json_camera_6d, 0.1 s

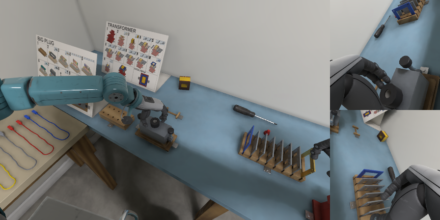R 413 140 391, 0 66 75, -26 -72 64, 18, tips 15 24 124, 15 70 125, 7 43 74. L -42 44 596, -1 67 74, -89 33 -31, 53, tips 16 -13 125, 24 -81 126, 6 -80 125. Base. Head 15 48. Camera 577, 0 -67 -74
{"right": {"position": [0.413, 0.140, 0.391], "rotation": [-0.967, 0.192, -0.169, -0.256, -0.724, 0.641], "gripper": 0.018, "thumb": [0.015, 0.024, 0.124], "index": [0.015, 0.070, 0.125], "middle": [0.007, 0.043, 0.074]}, "left": {"position": [-0.042, 0.044, 0.596], "rotation": [0.449, 0.667, -0.595, -0.894, 0.329, -0.305], "gripper": 0.053, "thumb": [0.016, -0.013, 0.125], "index": [0.024, -0.081, 0.126], "middle": [0.006, -0.080, 0.125]}, "base": [0.000, 0.000, 0.000], "head": [0.263, 0.838]}

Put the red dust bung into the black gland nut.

{"right": {"position": [0.413, 0.140, 0.391], "rotation": [-0.967, 0.193, -0.169, -0.256, -0.724, 0.641], "gripper": 0.018, "thumb": [0.015, 0.024, 0.124], "index": [0.015, 0.069, 0.125], "middle": [0.007, 0.043, 0.074]}, "left": {"position": [-0.042, 0.036, 0.587], "rotation": [0.449, 0.667, -0.595, -0.894, 0.329, -0.305], "gripper": 0.052, "thumb": [0.016, -0.013, 0.125], "index": [0.024, -0.081, 0.126], "middle": [0.006, -0.080, 0.125]}, "base": [0.000, 0.000, 0.000], "head": [0.263, 0.838]}
